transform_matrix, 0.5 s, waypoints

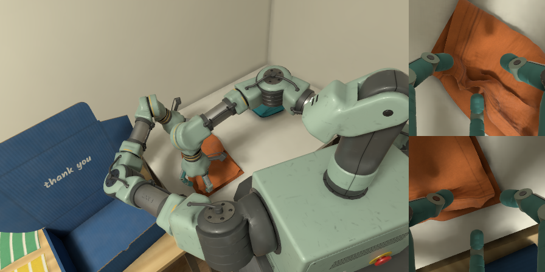R 358 205 59, 2 -5 -100, -75 66 -5, 60, tips 0 -38 147, 33 19 147, -33 19 147. L 605 186 68, 16 -48 -86, -24 -87 44, 60, tips 0 38 147, 33 -19 147, -33 -19 147. Base. Camera -149 265 785, 70 -13 -71, -30 -95 -11
right matrix: -0.665 -0.746 0.018 0.358 -0.746 0.664 -0.053 0.205 0.028 -0.049 -0.998 0.059; gripper: 0.060; thumb: 0.000 -0.038 0.147; index: 0.033 0.019 0.147; middle: -0.033 0.019 0.147
left matrix: 0.958 -0.239 0.156 0.605 -0.138 -0.867 -0.478 0.186 0.250 0.436 -0.864 0.068; gripper: 0.060; thumb: 0.000 0.038 0.147; index: 0.033 -0.019 0.147; middle: -0.033 -0.019 0.147
base: 0.000 0.000 0.000

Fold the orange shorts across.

right matrix: -0.665 -0.747 0.001 0.317 -0.747 0.665 -0.005 0.162 0.003 -0.004 -1.000 0.159; index: 0.032 0.019 0.147
left matrix: 0.973 -0.213 0.086 0.592 -0.186 -0.951 -0.248 0.243 0.134 0.226 -0.965 0.125
